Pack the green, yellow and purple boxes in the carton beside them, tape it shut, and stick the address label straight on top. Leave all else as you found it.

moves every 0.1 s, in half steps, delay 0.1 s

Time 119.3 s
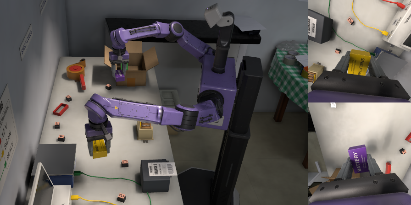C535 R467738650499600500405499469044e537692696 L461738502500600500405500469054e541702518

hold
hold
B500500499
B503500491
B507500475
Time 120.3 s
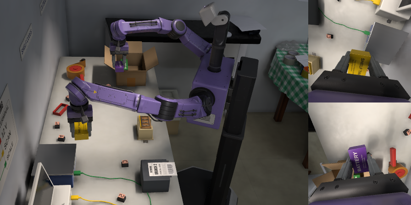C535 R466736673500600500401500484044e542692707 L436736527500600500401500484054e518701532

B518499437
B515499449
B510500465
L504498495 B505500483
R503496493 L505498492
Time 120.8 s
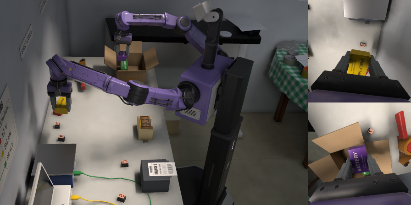C535 R469736703500600500400500504044e551692720 L411736566501600500400501505054e491701554

R502496492 L505498489501498502500
hold
hold
hold
hold
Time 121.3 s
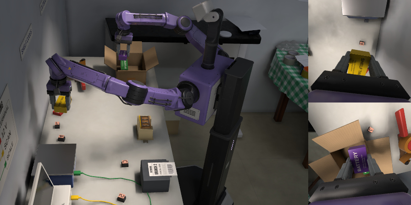C535 R469736703500600500400500505044e551692720 L410736566500600500400500504054e491701554

hold
hold
hold
hold
R522510541500494500500
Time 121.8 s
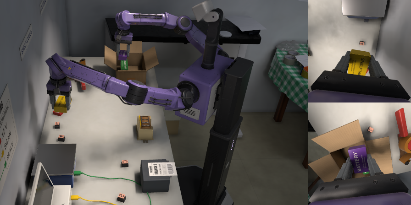C535 R469736703500600500400500505044e551692720 L410736566500600500400500504054e491701554

R545520580500488500500
R563530614500484500500e567492602
R568532623500482500500e569504603
R568536623499482498500e569514596
R563540614499484498500e566518583
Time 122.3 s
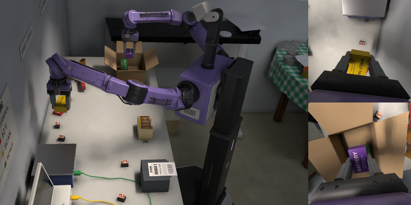C535 R479741721499600500400499496044e560691734 L411736567500600500400500504054e491701554

R549562590499488498500e552526569
R534584564502492499500e533534555
R519604533e513540539
R507610514e500542529
R501612502e493542522
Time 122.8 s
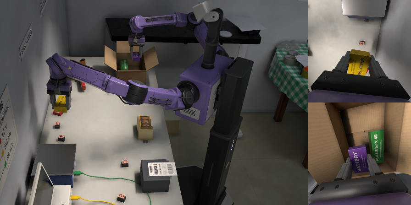C535 R487757737500600500401500488044e570696749 L411736566500600500400500504054e491701554

R500610500e490542518
R500592500
R502570499
R502542499
R502524499500500500511
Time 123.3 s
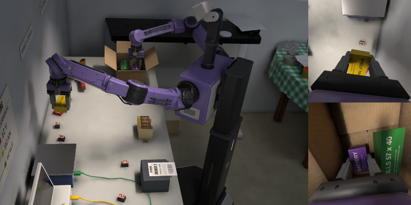C535 R487777737500600500401500488044e568704752 L410736566500600500400500504054e491701554

hold
hold
hold
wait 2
R500452500 L522498541501486502500
R500404500e513466491 L543498584502470506500
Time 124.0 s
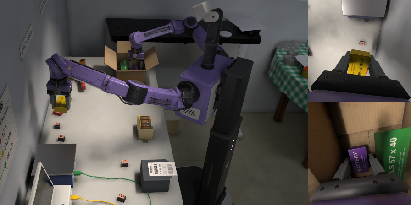C535 R487779737500600500401500488055e567705752 L410736566500600500400500504054e491701554

R502364499e518450484 L562498617503458508500
R504356499e516450480 L569496624503454508500
R503356501e511450473 L569498627504454507500
R499362503500498500504e506454470 L566500627503454505500
R499386510497486502500e506470480 L566500627503454505500
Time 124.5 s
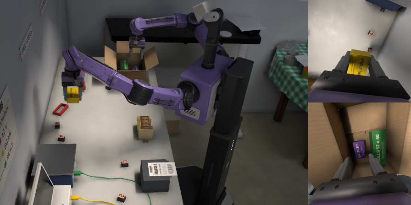C535 R487755737499600500401499488055e570696749 L421736588494600500403495478054e497698549

R499416517495474503505e505488492 L566498627504454507500
R499454527492462505500 L567496628504454507500
R497478533492456505504 L567498628504456507500e513446549
R497494535493452507500 L567500628504456507500e512444559
R496498534493452507505 L566500627504454507500e513444568
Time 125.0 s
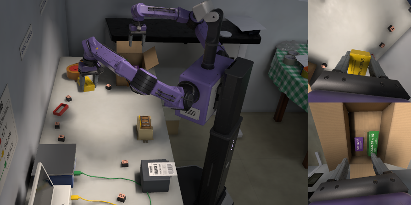C535 R487737741497600496405496470068e571694748 L434736614489599499416491447054e500687556

R497500535491452508500 L568500625504454507500e516442580
R497500535491452508505 L568498625505456504500e519446591
R498502537491452508500 L569500627506458501500e518452598
R497500535491452508505 L570498629505460497500e518460605
R499500534491454508500 L570500629506460494500e518468608
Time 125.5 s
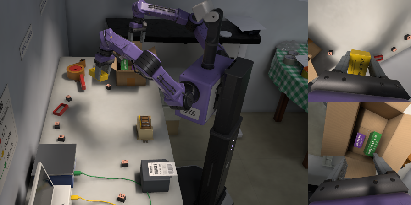C535 R486737748494599488422488439078e571700752 L448736641486599497438489422054e503676573

R499500534494454509505 L570500629506460494500e519476609
R497500535496454512500 L569500627506460494500e522482610
R497500535495454515505 L570498629506460494500e524490611
R497500535497454517500 L571500628506460494500e526498610
R497500535495454518500 L570500629506460494500e526506610
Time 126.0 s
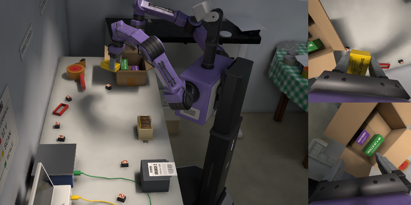C535 R485737756492598481448479417093e570705754 L462736668491600497463494407054e507670597

R495500537497454517500 L570500629506460494500e528514608
R495500537495454518500 L570500629506460494500e527522607
R497500535497454517500 L570502626506458494500
R497502535497454517500 L566510619506458494500
R497502535497454517500 L558532603506464494500
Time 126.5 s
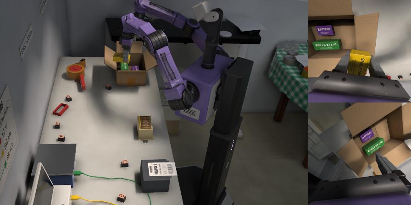C535 R484737763488596473482471406093e568709754 L476736695496600498492497400054e513674620

R496502531497458517500 L546558582506472494500
R498502523498470511500 L528588551
L514606525503492498500
L504616507e486524519
L500616500e470530512
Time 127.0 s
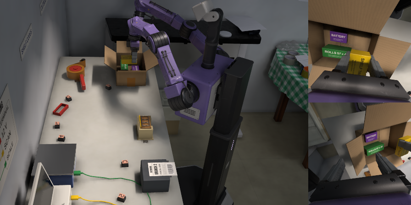C535 R484738770486594467511469406093e563711751 L485749711500600500511500401054e515681634

L500616500e467534515
L501612502e473534517
L500594500e483528518
L500570500e489524517
L500542500e489516509
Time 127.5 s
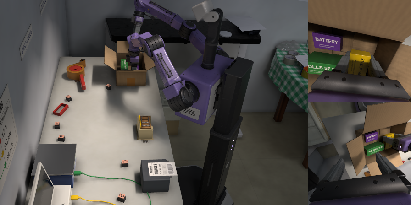C535 R484738769486594468511469406093e563711751 L485773711500600500511500401054e510687637

L500524500500500500511e489512502
Le490506499
hold
hold
hold
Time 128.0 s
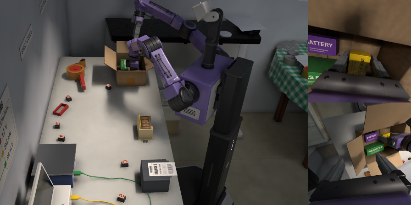C535 R484738769486594468511469406093e563711751 L485779711500600500511500401065e508690638

hold
L502452499
L502406499
L503366498
L504358495
L503362486500502500500e515462464
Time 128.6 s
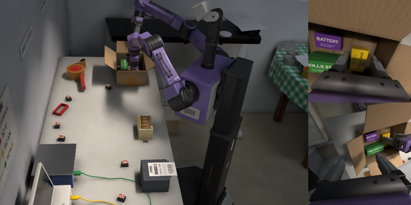C535 R484738770487594468511469406093e563711751 L485767711500600500511500401065e510685635

L498374475500506500493e509464458
L496408469504518499500e498468449
L495440467507532500494e488472446
L496466464512542500500
L495478463512546500494
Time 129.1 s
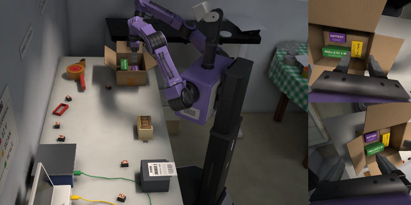C535 R484738769486594468511469406093e563711751 L485743706500600503503503400052e511678626

L493484459513548498500
L493486457512548500494
L494488454513548498500
L494488451513546498494
L494488451513546498500
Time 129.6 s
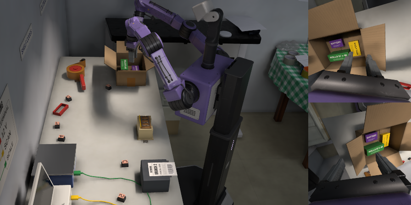C535 R484738769486594468511469406093e563711751 L483740698502599512469512406040e506674611

L494490451513546501495
L494490454514544507500
L492490458518542512495e477510422
L491490461520538520500e482512418
L490490463521536522495
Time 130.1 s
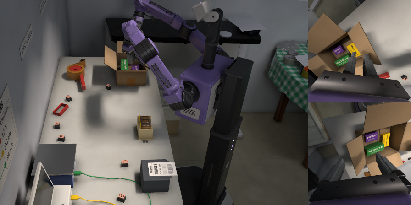C535 R484738769486594468511469406093e563711751 L482737688505598522439520423024e500675595

L491490465523536524500
L491490465523536524495
L491490465523536524500
L491490465524534525495
L493490467524534525500
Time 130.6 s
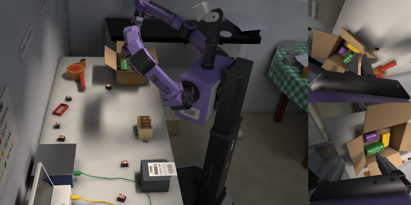C535 R484738769486594468511469406093e563711751 L480735680496593537418518446014e498679577

L495492470523534524500
L497494473521536525500
L498498475521536525492
L501506473523534524500
L506518470520530520500
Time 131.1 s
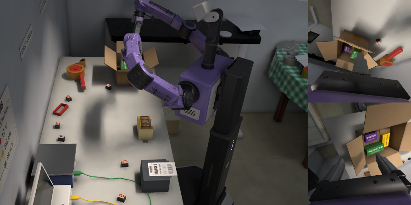C535 R484738769486594468511469406093e563711751 L479734674492584554404509472000e496688561

L522554476515522516500e488566446
L535584484509516511500
L533576495
hold
L507512500
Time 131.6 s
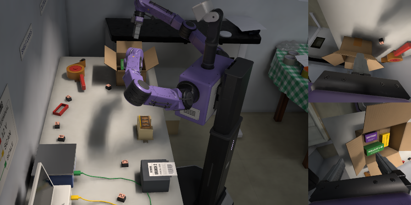C535 R484738769486594468511469406093e563711751 L484745669492577564401500488000e494700551

hold
hold
R502520492 L494532523
R502542484500502500500 L487560546
R503560479 L487570554500502500500
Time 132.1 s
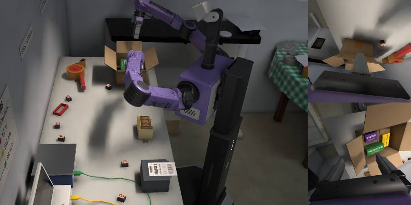C535 R484738769486594468511469406093e563711752 L484747670492577564401500488000e494700551

R502562482e534532533 L492552543
R502552482498500501500
R503536479 L499506510502500499500
R504502473 L498482518
R503470465 L495464537
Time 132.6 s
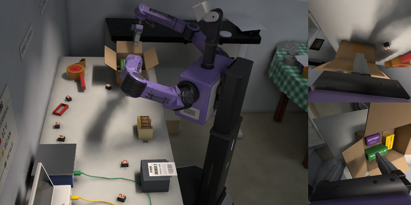C535 R484750765486594468510469406093e570717758 L483757678493577564401500489000e489697561

R504450455506500501500 L495448551
R506448446510500501500 L495446558e497472550
R507458438516500502500 L496452563e495476558
R508468435520500501500 L494462568e493478567
R507482431523500502500 L493480574e492482572
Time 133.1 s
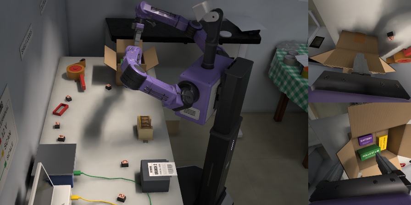C535 R485742756485595472510474404093e573712759 L481748688493577564401500489000e489692570

R507494431525498502500 L494498578e491486578
R506506429524498504500e510490501 L493520574e491496578
R507518431523500502500e504494499 L494536568e490502573
R507528433520500501500e500498500 L494552557e489508564
R506538436517500501500e497500499 L495560544e491510556
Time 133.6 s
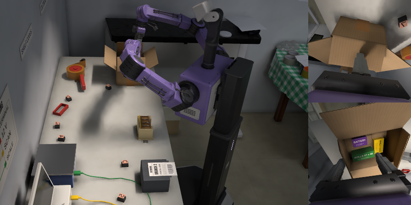C535 R487741741483598490511491401093e576709759 L480748703494577564401500489000e487689586

R505550442 L496548527e492510536
R505560449506500501500 L496522512
R504568462 L484472505
R501568473 L467428500
R502550484 L444400498
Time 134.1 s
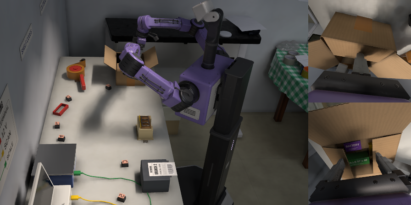C535 R488752729482598499511501401093e576710759 L479755709494577564401500489000e485691593

L428400497
R499512496 L407428496e485522495
L390458496e477536505
L377484494e474544515
L370496494e476544523
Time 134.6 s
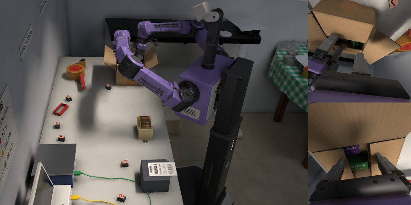C535 R489757727482598498511500401093e575712760 L463737708493577564401500489000e483693591

L370500494e478542531
L375506496e480542539
L395528497e483542533
L421558496e484544523
L458588498e484542508
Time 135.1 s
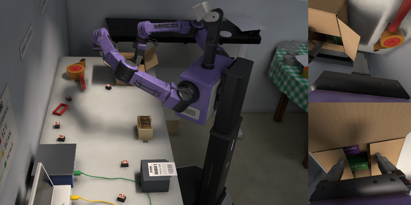C535 R488758727482598498511500401093e575712760 L437738707494577564401501490000e479703597

L486600500e485538495
L501586502e489530490
L508556502
L523514502
L540480503
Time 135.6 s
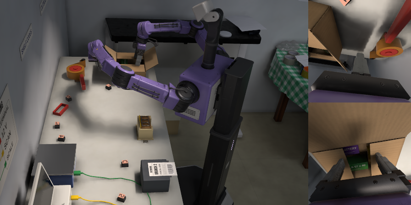C535 R488758727482598498511500401093e575712760 L432755707493577564401500489000e476710598

L553452504
L555442504
L558442505
L562450507
L569458507
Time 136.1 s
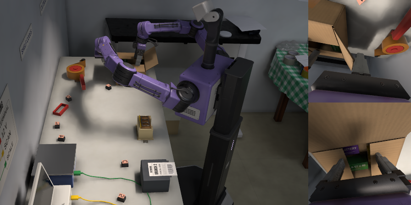C535 R488758727482598498511500401093e575712760 L442747707493577564401500489000e478703595

L574466507
L578478509e515470490
L579488508e516472495
L579502508e514476496
R502494503 L578514506e515476497
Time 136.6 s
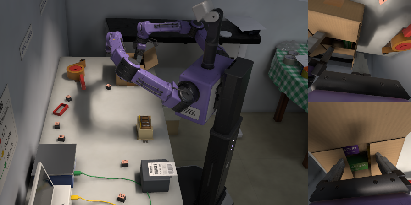C535 R488758727482598498511500401093e575712760 L457741709493576564401500489000e482696593

R515460505e511488502 L571530506e513482501
R532420508e527472501 L562546507e509488506
R557398511499500503500e551464509 L549564506e502496511
R578402514500500507500e576468517 L535574503e499502513
R602434517499500513500e606492531 L520558501e498504511
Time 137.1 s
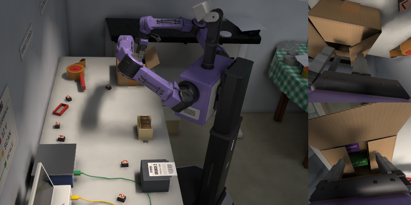C535 R493748728482598498511500401093e579709760 L471747711493576565401500489000e484692593

R616466520498500518500 Le497506507
R626488521496500519500
R627498520497500521500
R611520516498500518500
R583544513498500516500
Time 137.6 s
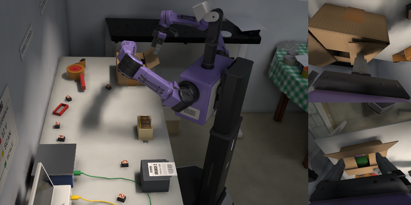C535 R516739732469595496511500401093e606712767 L474753711493576564401500489000e484692594

R538576506
R499594503
R480584499
R477556498
R472510497
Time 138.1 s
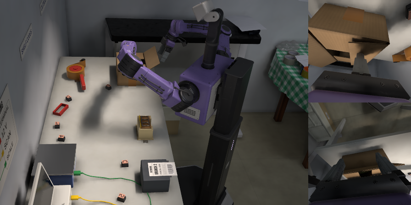C535 R525754734463593495511499401093e620721768 L474753711493576564401500489000e484692594

R465474497
R455448496e447478503
R452440496e445472500
R446444494e441470498
R443448494e441466493
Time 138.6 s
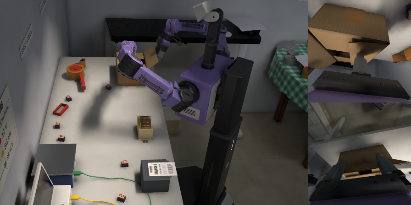C535 R517750733463593496511500401093e612718769 L474753711493576564401500489000e484693594

R436456494e435470492
R431464493
R426476493
R425492492
R425510492
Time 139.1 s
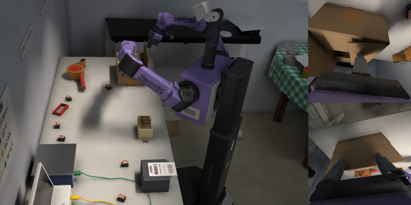C535 R504741731463593495511499401093e598712767 L474753711493576564401500489000e484692594

R428526492
R435542495
R445554496e458520494
R457564497e468530499
R467568497e477532501
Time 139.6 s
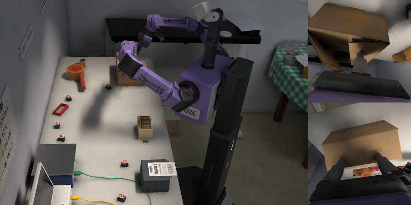C535 R490746730463593495511499401093e586711764 L474753711493576564401500489000e484692594

R482552498e487524502
R493530500
hold
hold
hold
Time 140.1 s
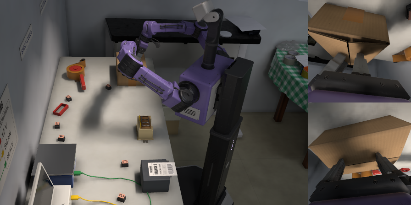C535 R486755729463593496511500401093e582715764 L474753711493576564401500489000e484693594

R500478500 L496478501
R500452500 L496452501
R500422500 L496422501
R500408500e494464487 L500408500
R500396500e492460484 L499396498
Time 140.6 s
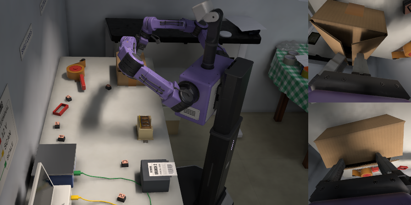C535 R485746729463593495511499401093e582712763 L474745711493577564401500489000e485691594

R501396502e491460482 L500396500
R500422500 L498424501
L500460500
R500488500
hold
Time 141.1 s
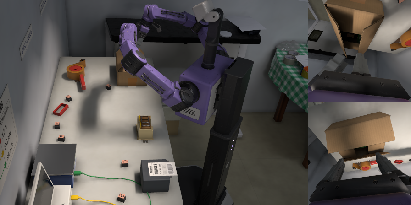C535 R486730729463593496511500401093e581705760 L474729711493577564401500489000e488687593

hold
hold
B500500506
B500500517
B501500530
R498500497 L498500497 B501500542
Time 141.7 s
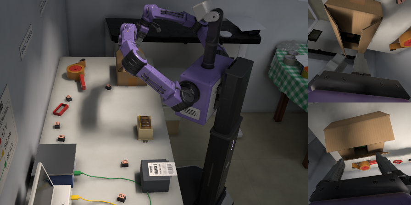C535 R484730728463593495512499401093e579705760 L472729709492577564401500488000e489687591

R497500495 L497500495 B502500553
B502500563
L498498496 B502500571
R499500498500498500500 L499500498500498500500 B502500577
L499498498 B502500581
